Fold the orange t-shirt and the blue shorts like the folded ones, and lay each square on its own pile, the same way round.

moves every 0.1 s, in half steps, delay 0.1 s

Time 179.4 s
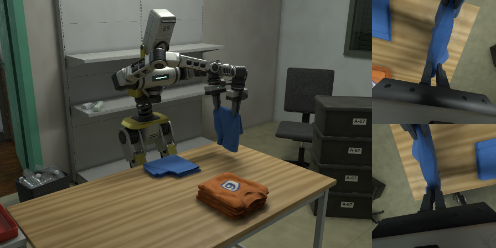C517 R540635740514597482422500438007e465567731 L559636716496600504578501562012e542590784

L497500497 B500500442
R497498499 B500500436
L497498499 B500500436
B500500442
R500500500 B500500454
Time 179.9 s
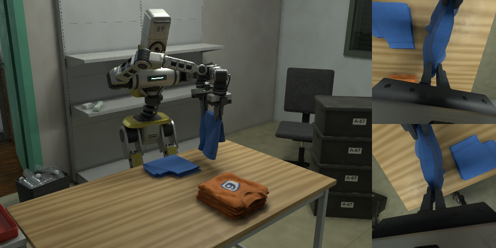C517 R518635719510597479409500459007e443567729 L531636691498600505591500541012e530590760

L503500501 B500500470
R503500501
R503500503 L505500502
hold
hold
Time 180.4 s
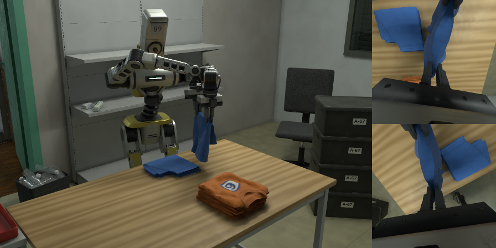C517 R514635716508597479407500463007e438567729 L525636687498600505593500536012e528590756

hold
hold
hold
hold
hold
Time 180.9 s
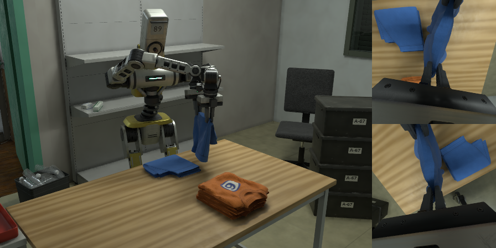C517 R514635716508597479407500463007e438567729 L525636687498600505593500536012e528590756

hold
hold
hold
hold
hold
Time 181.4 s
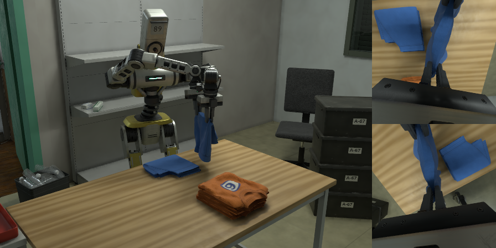C517 R514635716508597479407500463007e438567729 L525636687498600505593500536012e528590756

hold
hold
hold
hold
hold
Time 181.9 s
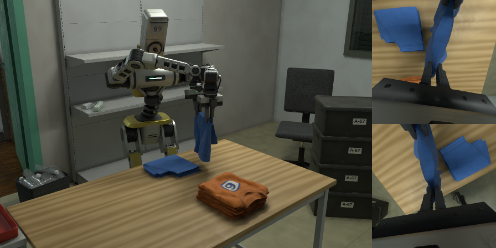C517 R514635716508597479407500463007e438567729 L525636687498600505593500536012e528590756

hold
hold
hold
hold
hold
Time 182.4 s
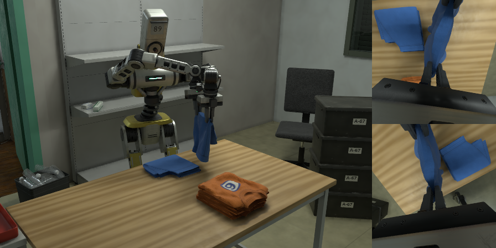C517 R514635716508597479407500463007e438567729 L525636687498600505593500536012e528590756

hold
hold
hold
hold
hold
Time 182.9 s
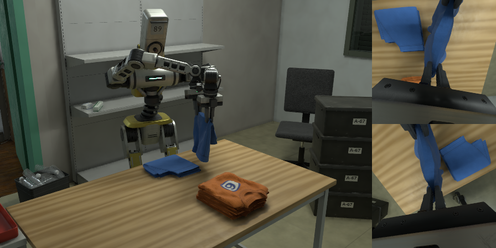C517 R514635716508597479407500463007e438567729 L525636687498600505593500536012e528590756

R495500498500494500500 L500498500500494500500
R487500495500488500500 L500498500500486500500
R482500492500484500500 L497498499500484500500
R481498491500484500500 L497498499500484500500
R480498489500482500500 L497498499500482500500
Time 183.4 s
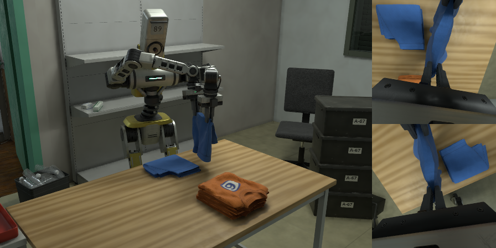C517 R510635714511597480411500453007e434567727 L525635687497600505589500546012e528590756

R479498487500480500500 L497498499500480500500
R478498488501478502500 L497498499500478500500
R477498486501478502500 L497498499500478500500
R475498482500476500500 L496496500500476500500
R475498480500476500500 L495496498498476501500
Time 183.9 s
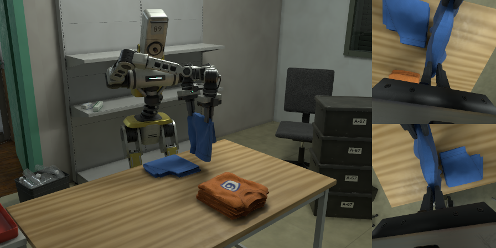C517 R504635710514597482423499436007e426567722 L524635686496600504577500564012e528590756

R474496478498474501500 L494498496499474503500
R474498478499472503500 L494498496499474503500
R472498475499472503500 L490498498498472501500
R471498471498472501500 L490496498498472501500
R472496468496470502500 L490496496497472503505
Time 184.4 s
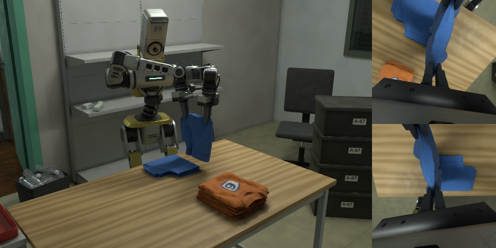C517 R497634703517597485442498419007e416569717 L522634685494600501558503581008e529590756

R471496467495470504500 L489496494495470504500
R473496466495470504500 L489498494494468502500
R472498464494468502500 L486498493494470502505e512494508
R471498462493468503500 L484496492494470502500e509492507
R472498459493468503500 L485496491493468503500e512492508
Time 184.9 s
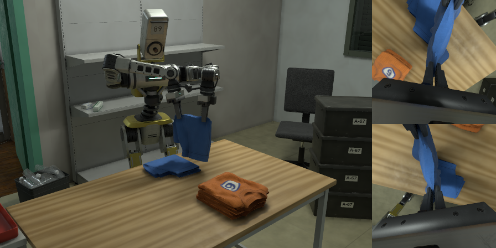C517 R489634694519597485468492406007e408572714 L518634683493600494533508594006e532589758

R477498460493468503500 L486498493493468503500
R479498461492468501500 L487498495493468503500
R481498460492470501500 L484498493492468501500
R483500459492470501500 L487498495492470501500
R486500460492468501500 L489500494494470500500
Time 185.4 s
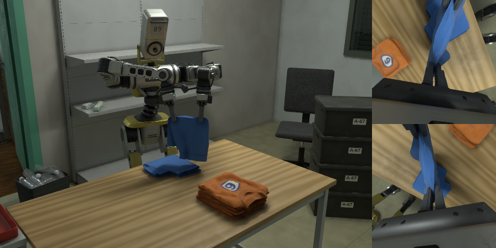C517 R484633683522596484496484401007e403576712 L514633682494599484504516599006e536588760

R488500462493470499500 L488500492494470500500
R492500460493470499500 L487500490493470499500
R494500459493470499500 L489500489493470499500
R497502460493472499500 L491500489493472499500
R497502460493474499500 L493500488493474499500
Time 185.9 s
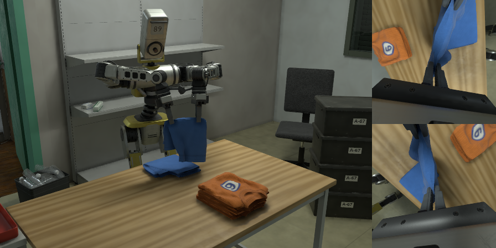C517 R482633672527595485523478405007e401580710 L512633679500597477477522595006e535588759

R499502461493474499500 L491500489493474499500
R503500464493474499500 L493502488492474497500
R503502466493476499500 L493502488494476496500
R503500466492478497500 L493500488495478498500e482490494
R504500468494480496500 L495500487495480498500
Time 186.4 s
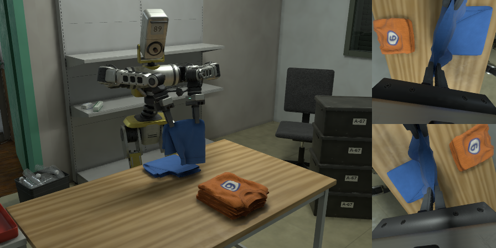C517 R482634662532593486543472414006e404585709 L509634676508596472456528585006e531587758

R505500470495480498500 L495500489495480498500
R506502472495480498500 L496504491495482498500
R506502474495482498500 L496502491494484496500
R505502476495486498500 L496502491497484497500
R505500481497488497500 L496500491497486497500
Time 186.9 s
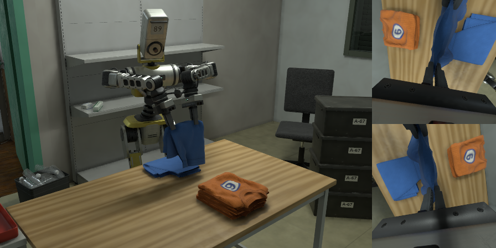C517 R483634654537592487556467424006e409589709 L508634673516594470444533576006e527586756

R502500488
hold
R500500500498498501500
hold
R500500500500500500500
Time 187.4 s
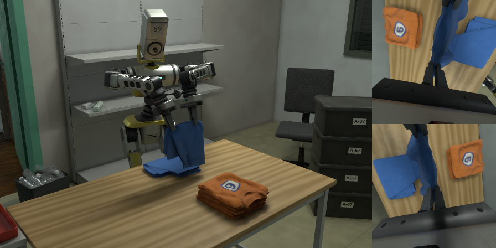C517 R484635653538592488559466427006e411590709 L508634672517594470442535574006e526587756

L500500500
L500500500500498500500
hold
hold
hold
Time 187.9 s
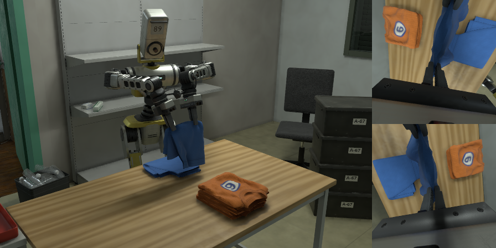C517 R484635653538592488559466426006e411590709 L508635672517594470441535573006e526587756

hold
hold
hold
R500506500499500498500 L500506500
R502512499497500497500 L502514499497500499500
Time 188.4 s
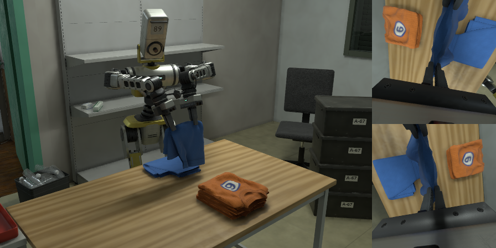C517 R484635653539591488558466426006e410590709 L508635672517594470441535573006e526587755

R501518497495500498500 L502518499496500495500
R501520497494498496500 L501520497494500496500
R500522500493498494500 L499522498494500496500
R500524500493500494500 L500524500493500494500
R500526500493500494500 L500524500491500493500
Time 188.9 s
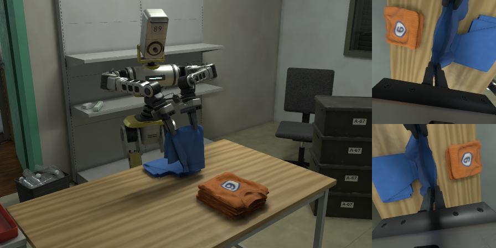C517 R484641652542589483557459429006e405593708 L508641672521591465443541572006e528589756

R500526500491500495500 L502524499491500493500
R499526503491500493500e473504498 L498526501491500493500
R497526503490500491500 L495526504491500493500e505498502
R494524507490500491500 L495526509490500491500
R491524510488500492500 L493522509487500490500
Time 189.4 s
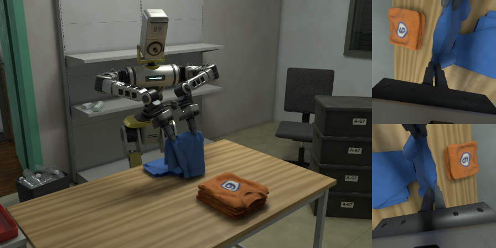C517 R484647653548585476554450432006e400594707 L508647672527587458446550568006e530590757

R489524511487500490500 L490524513488500492500
R488524514489500489500 L490524513490500491500
R488524514490498491500 L488522514490500491500
R488520514491498493500 L488520514490500491500
R488518514491500493500 L488518514491500493500
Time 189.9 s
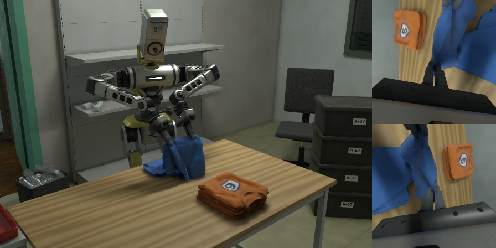C517 R481654657555577467549439439006e388597708 L505654676534578448451562562006e531591757

R488516514491502493500 L488518514491500495500
R489516511493500494500 L488514514493500494500
R490512513493500494500 L490512513493498494500
R490512513494500496500 L492512512493498494500
R491510510495500498500 L491510510494500496500
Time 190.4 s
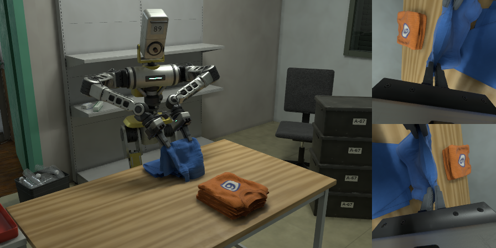C517 R478658660559571462545432443006e382598709 L502658679539573443455569557006e530592756

R495506504497500499500 L496506506
L499502503
hold
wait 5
R499500503
R496500506499500498500 L496502506499500498500
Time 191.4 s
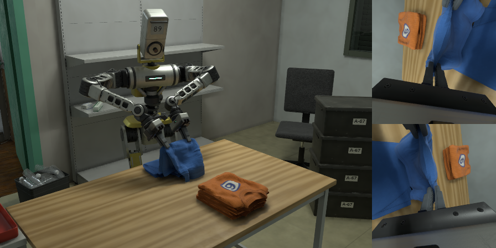C517 R477659661559570461545431444006e381599709 L501659680539572442455570556006e530592756

R491502510497500497500 L491502510
R488504514 L488504514497500497500
R486504514497500497500 L486504514
R485506517497500497500 L485506517497500497500
R483508518497500497500e479504507 L484508519497500497500e490498496
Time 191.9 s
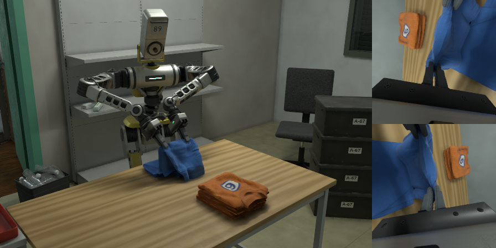C517 R474660664561568460544429445006e376600710 L499660683540570441456571555006e529592756

R484508519497500497500 L484510519496500495500e488494496
R484510519494500496500 L484510519494500496500
R482514520494500496500 L482512520494500496500
R482514520494500496500 L482514520494500496500
R482518520493500494500 L483518522493500494500
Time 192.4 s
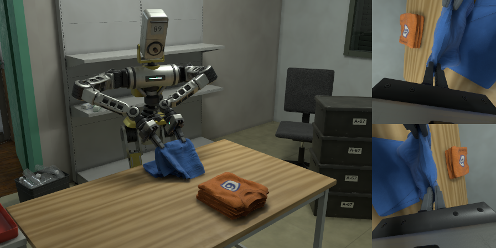C517 R470663669563564457541425448006e369605713 L494663689543566438459575551006e526593754

R483518522493500494500 L483520522493500494500
R483520522493500494500 L482520520493500494500
R482520520493500494500 L483520522494500496500
R484522519494500496500 L483522522494500496500
R484522519494500496500 L484520519493500494500
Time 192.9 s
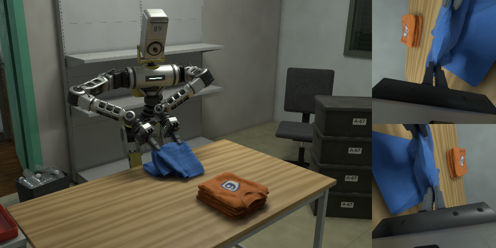C517 R465668675566558453537420453006e362613717 L489668694545560434463580547006e521598752

R484522519494500496500e476534521 L484522519495498493500
R484520519494500496500e476542525 L484522519496498495500
R486520519496500495500e475556534 L485520517494500496500
R488520518496500495500e476568542 L487518516
R490518517494500496500e480566545 L487518516497500497500
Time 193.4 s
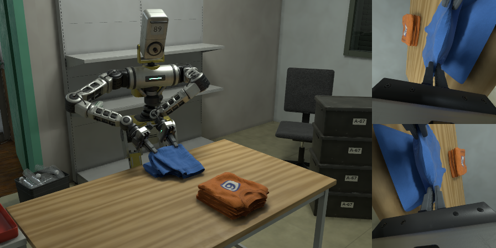C517 R461674680568553450534416457006e356627725 L485674699548554431466584542006e516603751

R488516514e483558544 L487516516497500497500e488524498
R488516514497500497500e487550542 L488514514497500497500e493530499
R488516512497500497500e488544540 L490514513497500497500e496528502
R491512510497500497500e492536534 L491512510
R493510509e494530528 L493510509497500499500
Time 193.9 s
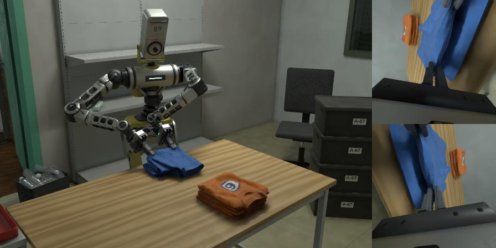C517 R458678684570550449532414460006e352639736 L482678703550551430468586540006e513609751

L496506506
hold
hold
R500500500
hold
R496502502499500498500 L499502503499500498500
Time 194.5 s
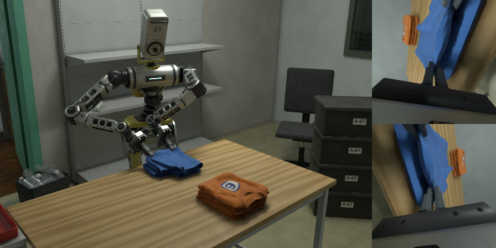C517 R457679685570549448532414461006e352641738 L481679704550550429469586539006e513610751

R495504504497500499500e498512516 L497504503
R494506507497500499500e498520522 L493506505497500499500
R494508507e497522525 L492508508497500499500
R494508507497500497500e497520525 L492508508497500499500e494516502
R492508508e495516526 L492506508497500499500e499520503
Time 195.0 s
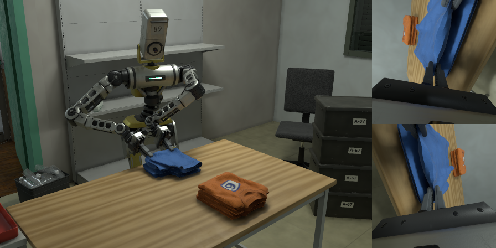C517 R456681686571547448530412462006e351646743 L480681706550548428470588538006e511613751

R492506508e496514521 L494506507497500499500e502522504
R493504505499500498500e498512516 L496504506e502518504
L499502503499500498500e501512502
hold
R500500500 L500500500
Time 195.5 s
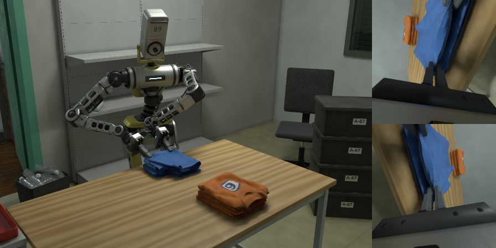C517 R455682687571546447529412463006e350648746 L479682707551547428471588537006e511616751

hold
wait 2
R500496500500500500517 L500496500500500500517
R500494500 L500494500
Re500506506
hold
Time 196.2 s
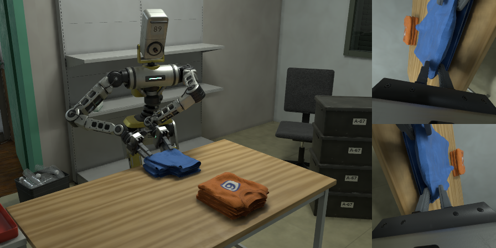C517 R454681687571546447529412463023e350648747 L479681707551547428471588537023e511616751

hold
hold
R497500503 L495500504
R493500509 L492500508
R490498513e492504518 L490498513
R490498513e492506523 L488498514
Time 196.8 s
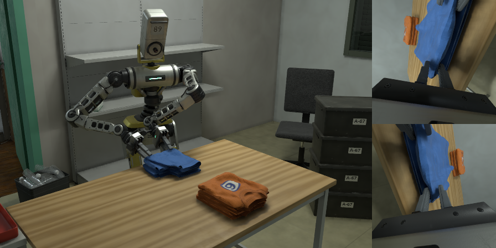C517 R453681689571546447529412463023e349649749 L478681708551547428471588537023e510616751

R489498515e491504521 L487498516
R487498516e488500518 L487498516
R483496518502500504500e487496516 L485496517503500503500
R483494518504500505500e486492512 L484494519506500504500
R486492519506500504500e488490507 L486494519506500504500
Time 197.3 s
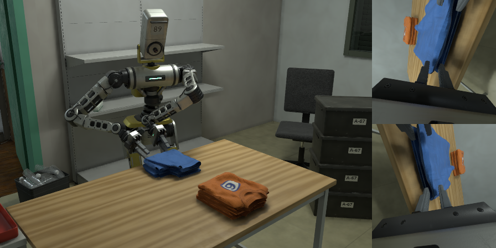C517 R450680693571548448531413462023e346648754 L474680712550549429470587538023e509617751

R487492516507500506500e489488505 L486492514506500504500
R490490513507500506500e490484498 L489488511507500506500
R491488510509500505500e492482490 L491488510507500506500
R492486508509500505500e492482486 L493486509507500506500
R492484508508500508500 L493484509509500507500
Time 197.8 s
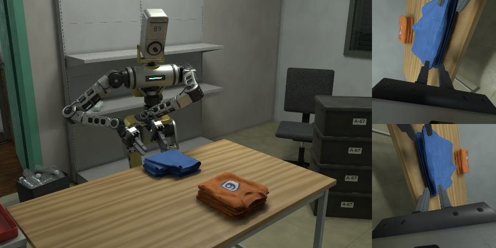C517 R447677697568554451535417456023e343644753 L471678716548555432466583543023e510615751

R494484507508500508500 L494482507509500507500
R496482506509500505500 L495482504508500508500
R498482505509500505500 L495484504507500506500
R497484503507500506500 L497484503509500505500
R498486501507500506500 L499486503507500506500
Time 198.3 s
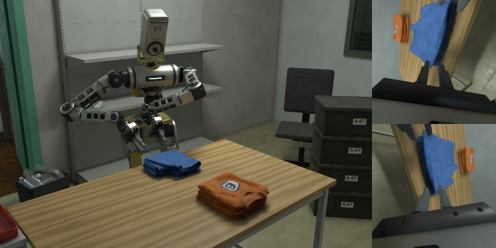C517 R445673698565561455539422451023e342640749 L470673718544563436461578549023e513613751

R499488503506500504500 L500488500506500504500
R501492502503500503500 L500492500
hold
R500500500
hold
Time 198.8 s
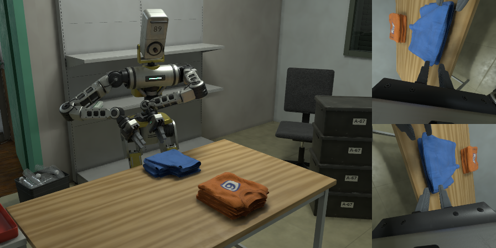C517 R445671699563565457542426448023e343639747 L469671718542567439459574553023e515611751

R500498500500500500540 L500498500501500502540
R498492501503500503540 L499492503503500503540
R497484503506500504540 L498484505506500504540
R496476506509500507540 L496476506507500506540
R497470508510500509539 L496470506510500509540e512482502
R497466508510500509500 L497468508513500510512e513466501
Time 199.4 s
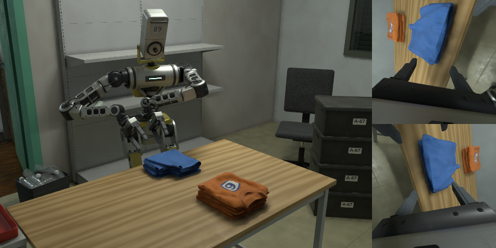C517 R445667700560570461545430444110e344637743 L469667719539571442456570556108e517608752

R497464508513500510500 L497464508513500510500e513454499
R497462508515500511500 L497462508513500510500
R497462508515500511500 L497460508513500510500
R499462509513500510500 L499462509514500512500
R499462509513500510500 L499462507513500510500e520468507
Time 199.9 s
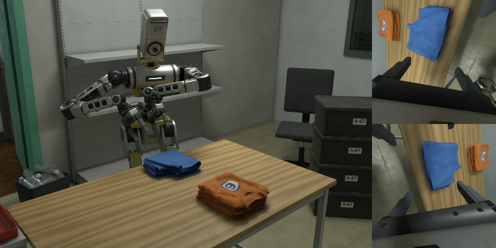C517 R444656702553580470551443436110e349635735 L468656721532581451450558564110e522600753

R499466507513500510500 L500466506513500510500e509456507
R500470504510500509500 L498468505512500508500e514466507
R502474504509500507500 L500474504509500507500e511482506
R502478504507500506500 L502478504507500506500e510494504
R501488502503500503500 L501488502e505498502
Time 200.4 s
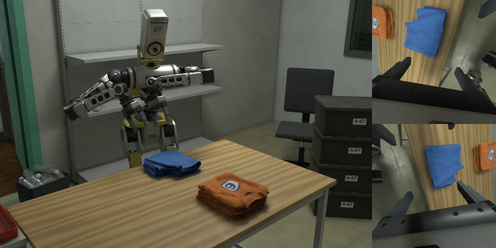C517 R444648703546586479555453431110e356633728 L468648723525588460445547569110e526593754

hold
hold
hold
hold
hold
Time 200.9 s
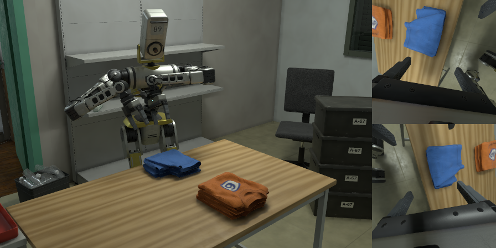C517 R444647704545587479555454430110e356633728 L468647723524589461445546570110e526593754

hold
hold
hold
hold
hold
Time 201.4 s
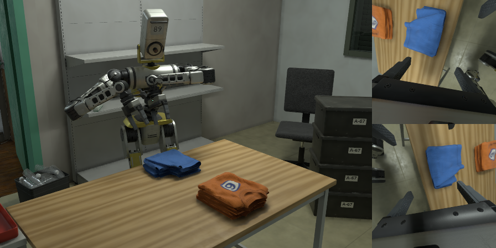C517 R444647704545587479555454430110e356633728 L468647723524589461445546570110e526593754

done
